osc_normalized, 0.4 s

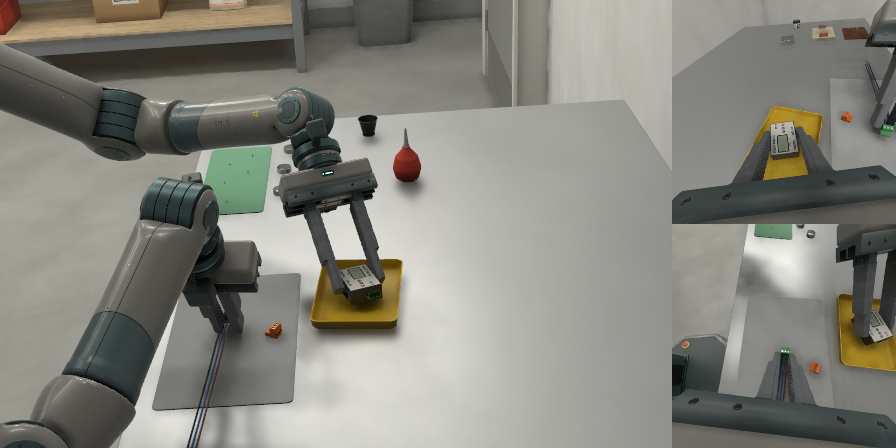R 533 -45 21, 12 47 -88, 97 -25 0, 14. L 712 2 32, 15 -75 -64, -98 -20 0, 47. Camera 578 -1214 767, 8 88 -47, 99 -13 -7

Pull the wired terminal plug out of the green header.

[-0.002, 0.002, -0.010, -0.004, 0.004, -0.001, 1.00, 0.000, -0.002, -0.028, 0.000, 0.000, 0.000, 0.43]
